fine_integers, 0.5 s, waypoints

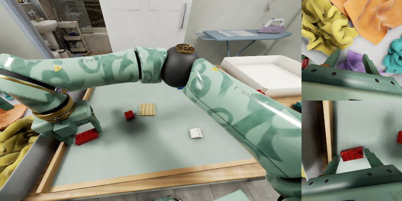R 417 153 38, 0 0 -100, 21 -98 0, 77. L 560 377 115, 0 0 -100, 91 41 0, 69. Base. Head -14 46. Camera 220 -19 351, 67 -17 -72, -25 -97 0
41656,15264,3757,31211,3337,-55,7749,56037,37696,11549,-17101,-26333,-55,6865,0,0,0,-2500,8046

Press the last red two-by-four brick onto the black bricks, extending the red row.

41656,15228,3115,31208,3320,14,5258,56017,37654,11591,-17103,-26334,-62,6864,-5,2,3,-2500,8046
